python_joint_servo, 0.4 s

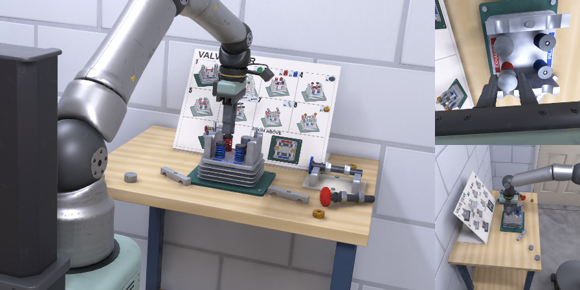R joints 5 45 -7 69 5 66 78, 674 -94 125, 0 0 -100, -100 0 0, 29. Torso joints 518. Camera -808 -461 545, 92 24 -29, 28 -96 8
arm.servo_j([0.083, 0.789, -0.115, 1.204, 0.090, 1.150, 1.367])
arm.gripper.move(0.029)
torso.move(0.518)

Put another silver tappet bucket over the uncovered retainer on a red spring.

arm.servo_j([0.084, 0.801, -0.115, 1.213, 0.092, 1.129, 1.365])
arm.gripper.move(0.000)
